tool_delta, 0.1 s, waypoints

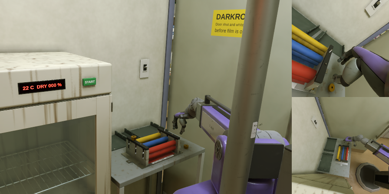R 206 538 1309, -3 99 16, -47 -15 87, 41, tips 15 19 122, 23 75 123, 6 75 123, -8 31 78, -18 32 70. Base. Camera 652, 1 26 96, 100 -5 0

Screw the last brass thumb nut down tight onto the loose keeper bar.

R481490513500501435499t500501500i500500500m500500500r500499499l500500500 B500500500
